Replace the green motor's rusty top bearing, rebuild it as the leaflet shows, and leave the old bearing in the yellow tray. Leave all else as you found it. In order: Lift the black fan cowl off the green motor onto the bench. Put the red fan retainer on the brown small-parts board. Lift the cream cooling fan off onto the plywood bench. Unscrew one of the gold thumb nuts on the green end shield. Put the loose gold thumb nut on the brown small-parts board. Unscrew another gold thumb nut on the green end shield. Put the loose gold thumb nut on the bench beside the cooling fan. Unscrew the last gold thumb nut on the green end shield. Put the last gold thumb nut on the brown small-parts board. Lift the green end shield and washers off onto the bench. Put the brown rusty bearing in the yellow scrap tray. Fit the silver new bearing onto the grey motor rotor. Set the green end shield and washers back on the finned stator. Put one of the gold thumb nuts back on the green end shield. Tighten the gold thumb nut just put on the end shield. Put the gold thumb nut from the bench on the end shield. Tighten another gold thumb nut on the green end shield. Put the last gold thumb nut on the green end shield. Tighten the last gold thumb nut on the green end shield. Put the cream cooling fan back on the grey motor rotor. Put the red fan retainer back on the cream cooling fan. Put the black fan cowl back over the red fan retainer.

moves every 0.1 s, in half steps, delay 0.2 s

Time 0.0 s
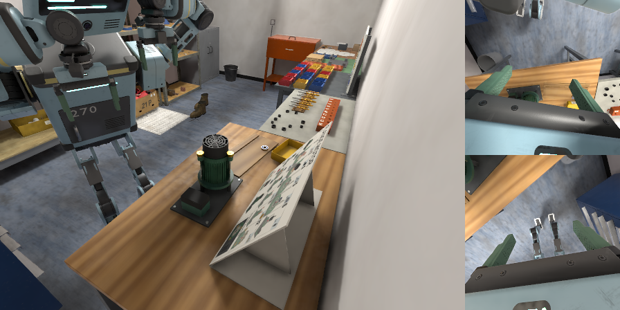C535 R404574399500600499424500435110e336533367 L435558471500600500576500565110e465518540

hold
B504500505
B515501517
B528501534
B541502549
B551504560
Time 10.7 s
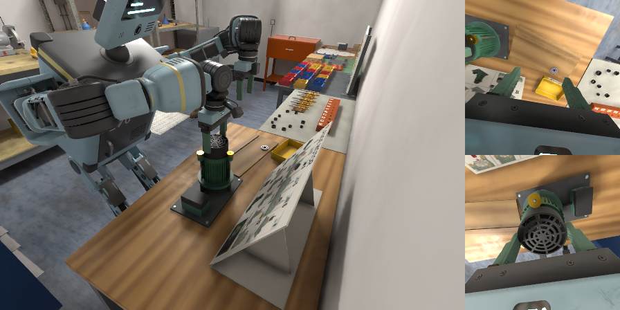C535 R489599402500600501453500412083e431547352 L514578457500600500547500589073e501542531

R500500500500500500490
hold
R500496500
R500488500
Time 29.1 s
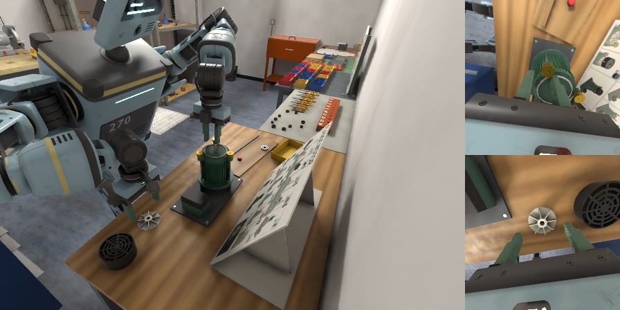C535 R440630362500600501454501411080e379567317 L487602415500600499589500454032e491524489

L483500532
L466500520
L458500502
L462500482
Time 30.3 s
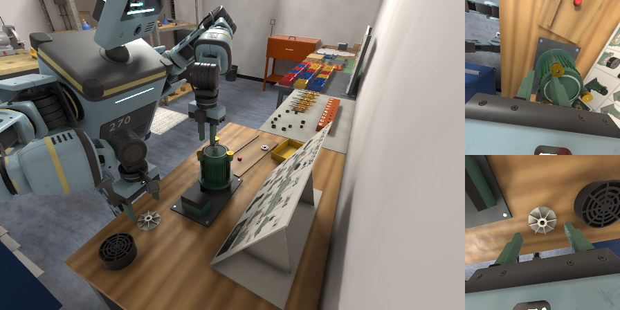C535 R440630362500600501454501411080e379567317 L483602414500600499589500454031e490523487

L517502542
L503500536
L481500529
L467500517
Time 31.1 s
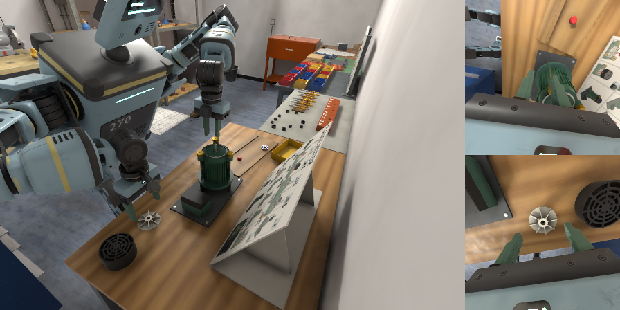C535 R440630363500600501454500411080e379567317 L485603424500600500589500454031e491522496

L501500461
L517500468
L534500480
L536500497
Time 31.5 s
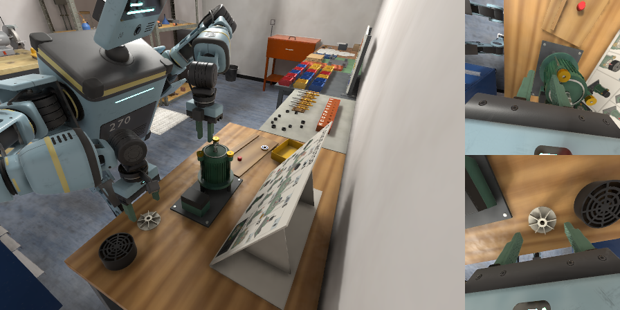C535 R439630362500600501454501411080e379567317 L481602417500600500589500454031e490522489

L532500517
L521500533
L515500537
L503500534e499488528
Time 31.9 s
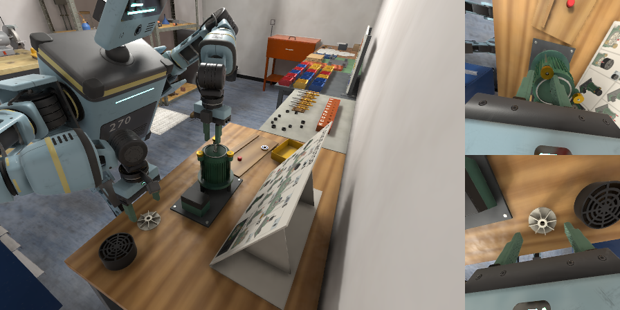C535 R440630362500600501454501411080e379567317 L488602415500600499589500453031e491524489

L481500529
L465498516
L460498498
L466498482
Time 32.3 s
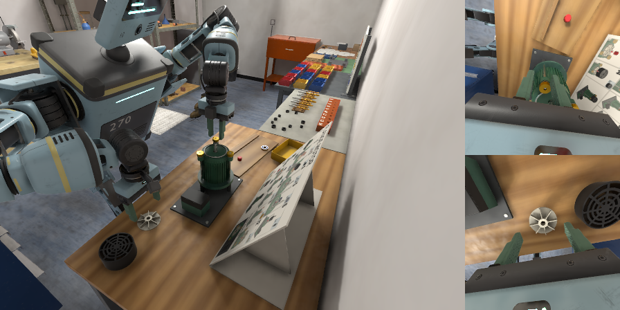C535 R440630362500600501454500411080e379567317 L489602423500600499589499454032e492522496

L473500465
L489500459
L501500461
L517500468
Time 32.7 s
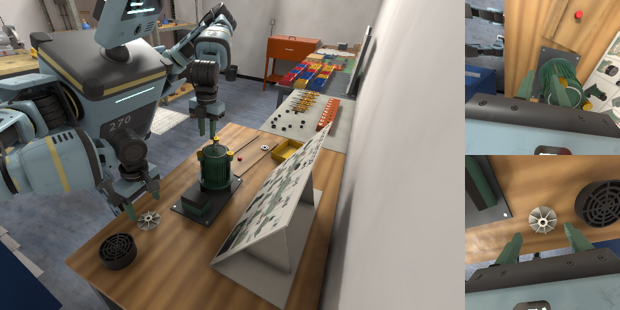C535 R440630362500600501454500411080e379567317 L481602421500600500589500454031e490521493

L534500480
L538500496
L538500513
L527500518
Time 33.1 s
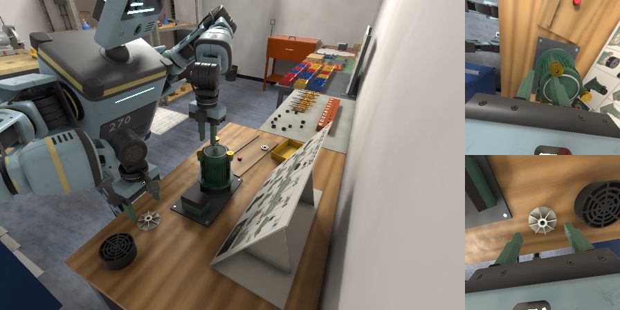C535 R440630362500600501454501411080e379567317 L484602414500600499589500453031e490523487

L513500510
hold
hold
hold
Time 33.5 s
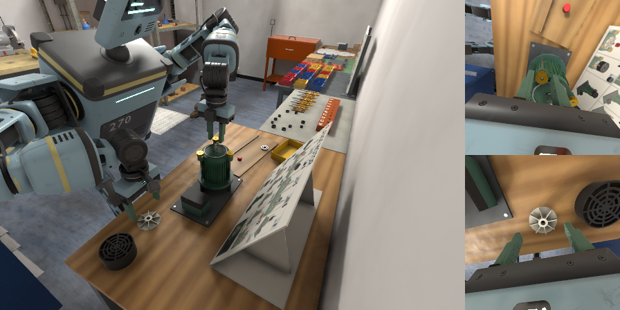C535 R440630362500600501454500411080e379567317 L490602417500600499589500454031e492524490

hold
hold
L498500499
hold
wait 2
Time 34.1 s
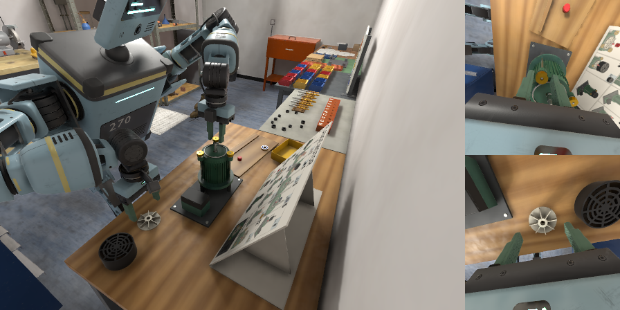C535 R440630362500600501454500411080e379567317 L490602416500600499589500454031e492524490

L500500500500500500486
hold
hold
hold
L500498500
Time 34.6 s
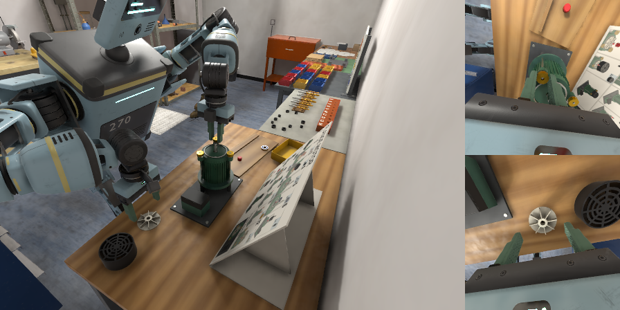C535 R440630362500600501454500411080e379567317 L490602416500600499589500454022e492524490

L500494500500500500493
L500492500500500500504
hold
hold
hold
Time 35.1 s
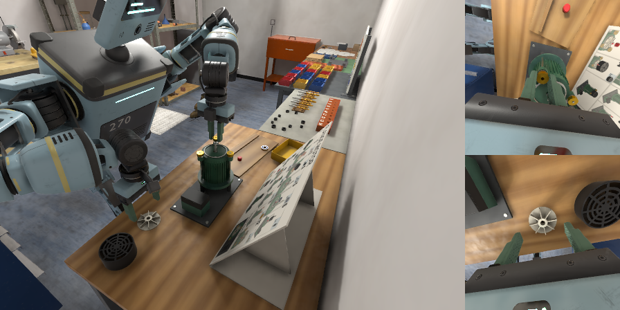C535 R440630362500600501454500411080e379567317 L490601416500600499589500454022e491524490

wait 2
R500476500500500500460 L500482500
R500448500500500500460 L500464500
R499416502500504500460 L503440503500502500500
R501392503500510500473 L510428508500504500500
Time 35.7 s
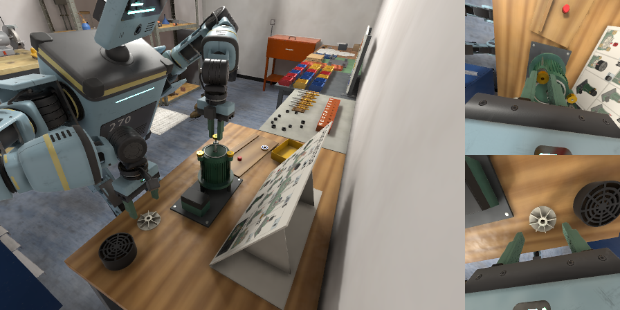C535 R440627362500600501454500411066e378567317 L490599416500600499589500454022e491523491

R511380511500518500500e515444511 L531442524500510500500e510502532
R524386521499522502500e534438516 L553470544501518498500e528522548
R550404542499524502500e565442527 L579490561500524500500e539542562
R571430560500524500500e591448538 L593498573500526500500e539550568
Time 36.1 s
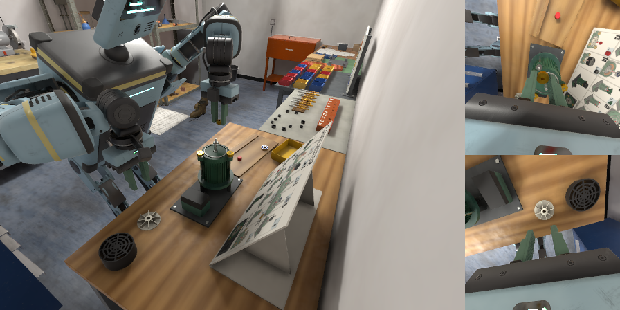C535 R441603364500600500445501416032e379558318 L494586420500600499586500448022e491521496

R585460572500524500500e603458549 L598506577501524498500e529542566
R592484577500524500500e608470558 L595514574501524498500e519534558
R594498580500524500500e605478565 L585540566501526498500e519538549
R593504578500524500500e596484570 L572570556501526498500e520544541
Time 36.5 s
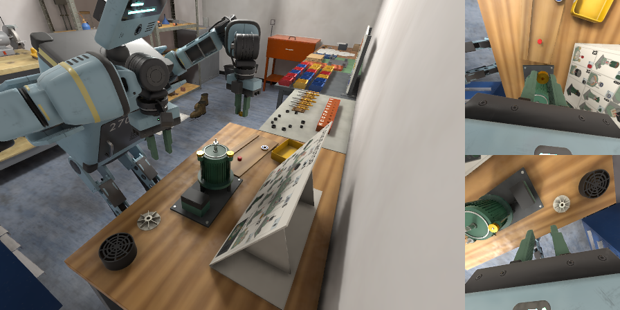C535 R457590377500600500431500428032e397546326 L514586435500600499575500433022e498530510

R577516564500522500500 L546596536501526498500
R556530547501518498500 L523612518500526500500
R531542524501510498500 L507620505500526500500
R511542505 L500620500501524498500
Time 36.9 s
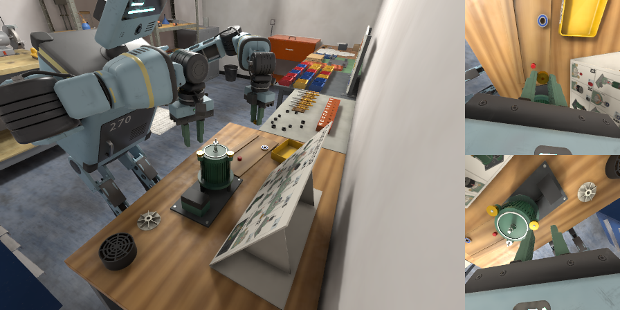C535 R476592392499600500420499441032e418543340 L527603446500600500560500420022e503540519

R503526499 L498616499501522498500e514544488
R498508499 L498602499500518500500
L500578500500510500500
R500500500 L500552500
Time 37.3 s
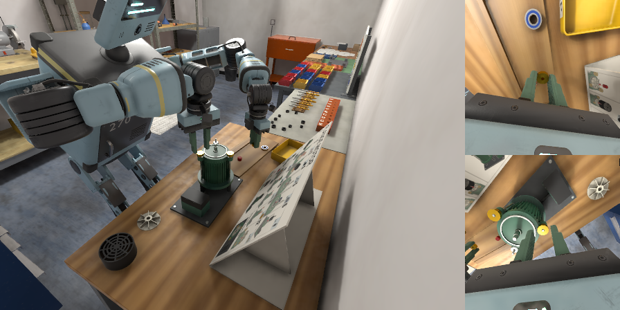C535 R478599394499600500418499443032e422546343 L527628446500600501545501410022e506551518

L500526500
hold
hold
hold
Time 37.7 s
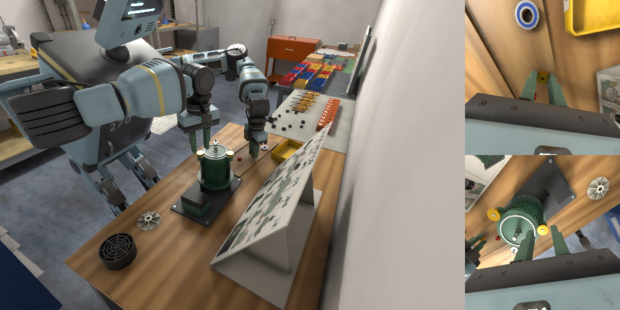C535 R478599394500600500418500443032e422546343 L527638446500600501542500409022e508557516

R499504502500520500500 L500506500
R499508502500538500500 L500512500
R499508502500540500500 L500516500
R500510500500534500500e497492501 L500514500
R498516499500520500500 L500508500
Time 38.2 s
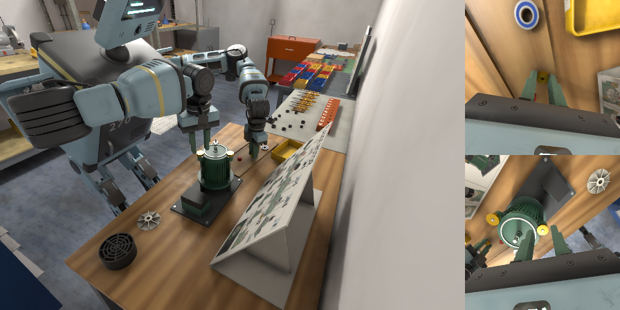C535 R478600394500600500411500455032e422546343 L527640446500600501542500409022e508558516

R499520502
R500516500
hold
hold
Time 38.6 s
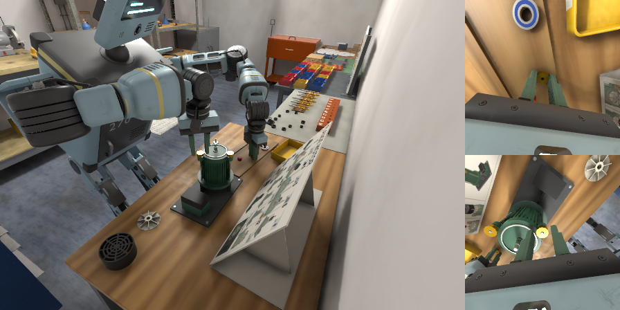C535 R478603394500600500405500470032e422546343 L527641446500600500542500409022e508559516

hold
L500500500
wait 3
R500500500500500500483 L500500500500500500510
L500502500
hold
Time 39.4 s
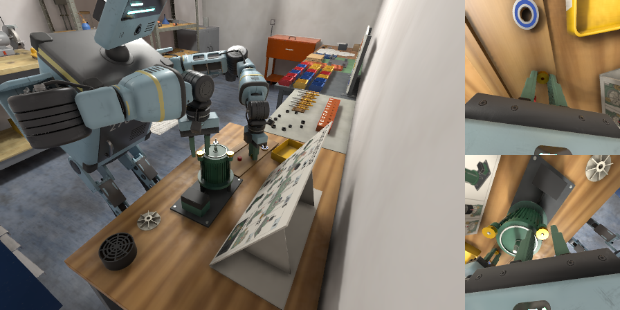C535 R478604394500600500405500470032e422547342 L527641446500600501542500409022e508559516

hold
R500500500500482500500 L498496499
R500500500500436500500 L498486499
R500500500500396500490 L500472500
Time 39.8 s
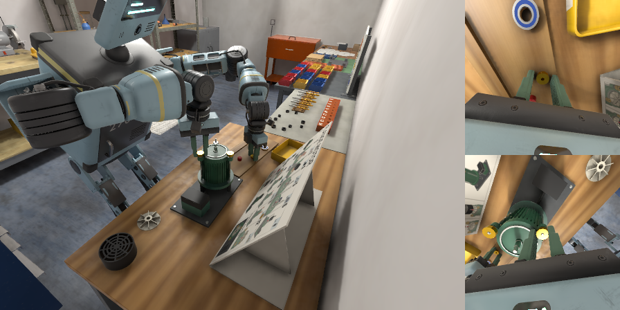C535 R478604394500600500405500468022e422547342 L527641446500600501542501409032e508559516

R500500500500384500500e503516497 L502454501
R500500500500382500500 L500448500
R500500500500386500500 L500452500
R500500500501406498500e503510499 L500466500
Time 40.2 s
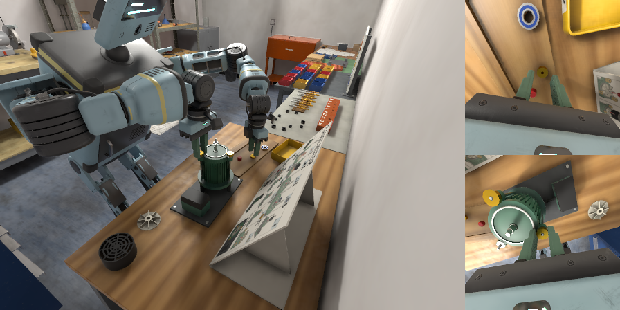C535 R478604394500600500452500412021e423550342 L527634446500600500542500409032e508556517

R500500500501450498500 L500484500
hold
hold
L500500500
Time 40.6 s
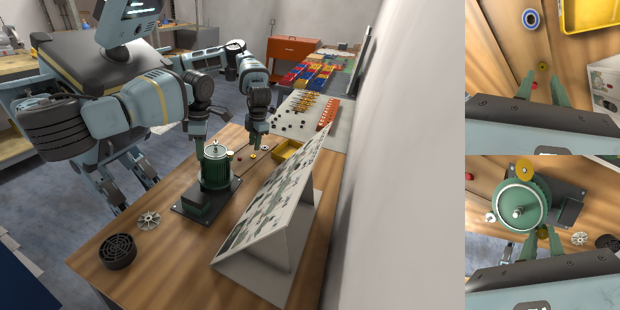C535 R478604394500600500505500400021e423552342 L527628446500600500542500409032e507553518

R500500500500500500510
hold
hold
hold
R495500496
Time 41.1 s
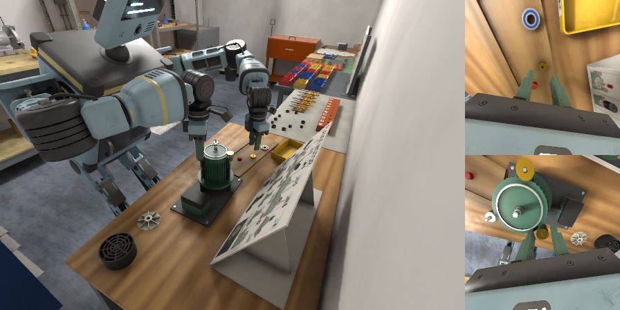C535 R478604394500600499505499400031e423552342 L527628446500600501542501409032e507553518

R481500488
R475500481
R480498474
R491498464
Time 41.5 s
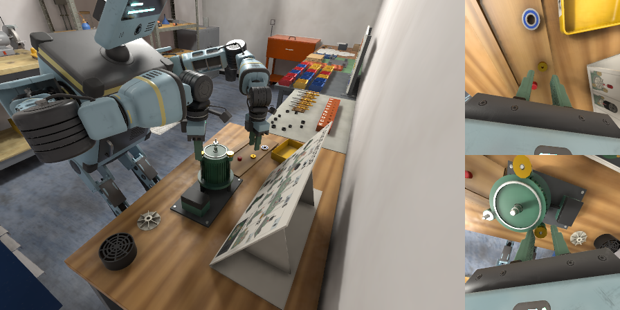C535 R476604393500600500505500400031e422552340 L527628446500600501542501409032e507553518

R504498458
R521500465
R531500483
R538500496
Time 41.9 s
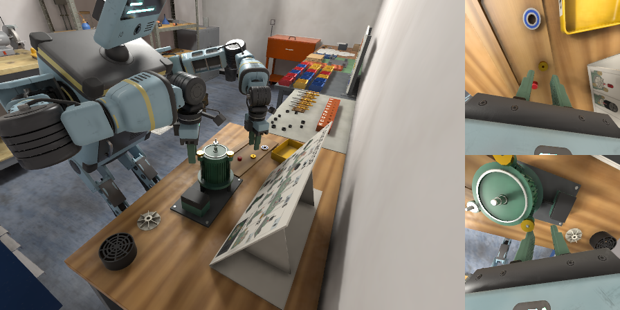C535 R473604388499600500505500400032e417553336 L527628446500600501542500409032e507553518

R537500505
R532500511
R523500523
R510500532
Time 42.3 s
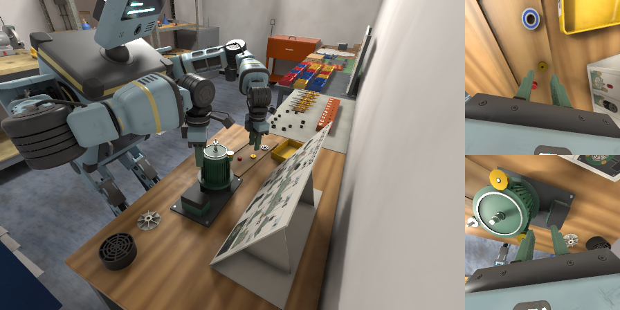C535 R480603385499600499505499400031e420554338 L527628446500600501542501409032e507553518

R497500538
R484500532
R467502521e492492494
R459502505
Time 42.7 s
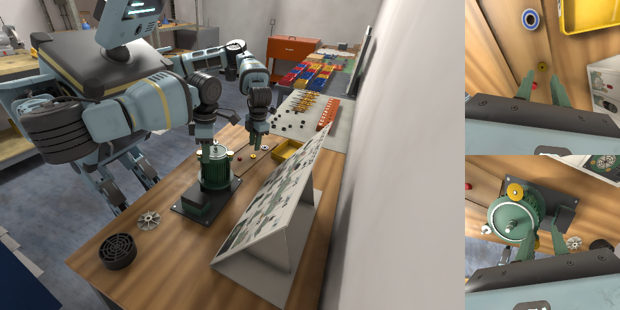C535 R483603390500600499504499400031e424553342 L528628446500600501542501409032e507553518

R459502494
R469500487
R479500476
R491500464
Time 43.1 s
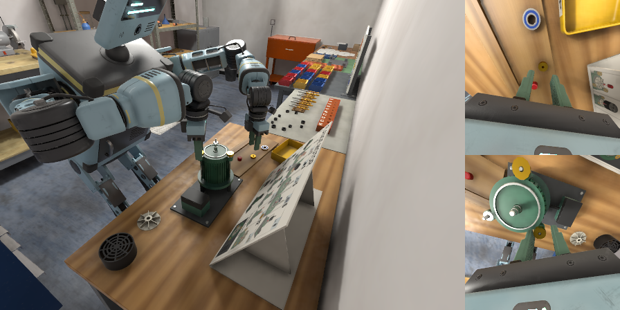C535 R476603393501600500505500400032e421552340 L527628446500600500542500409032e507553518

R504500458
R519502465
R529502482
R536502496
